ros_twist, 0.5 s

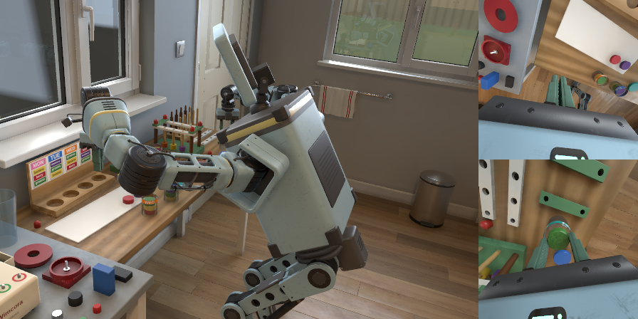R 501 -596 91, 0 -1 -100, -85 -52 0, 41. L 494 389 273, 0 1 -100, 17 -99 -1, 3. Base. Camera -304 1337 832, 32 -86 -39, -92 -38 9

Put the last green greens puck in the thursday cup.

right_twist: {linear: {x: 0.001, y: 0.000, z: -0.007}, angular: {x: 0.00, y: 0.00, z: 0.00}}
right_gripper: {position: 0.056}
left_twist: {linear: {x: 0.000, y: 0.000, z: 0.000}, angular: {x: 0.00, y: 0.00, z: 0.00}}
left_gripper: {position: 0.006}
cmd_vel: {linear: {x: 0.000, y: 0.000}, angular: {z: 0.000}}
